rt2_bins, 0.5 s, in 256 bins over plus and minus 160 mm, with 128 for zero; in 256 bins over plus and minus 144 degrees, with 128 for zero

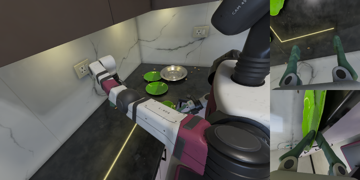R 249 -203 21, 80 39 -45, -41 -20 -89, 1. L 545 -33 226, 0 0 -100, 0 100 0, 100. Camera 163 363 642, 45 -68 -58, -88 -45 -15

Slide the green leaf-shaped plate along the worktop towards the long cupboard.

0 145 191 128 127 129 146 254 128 128 128 128 128 128 0
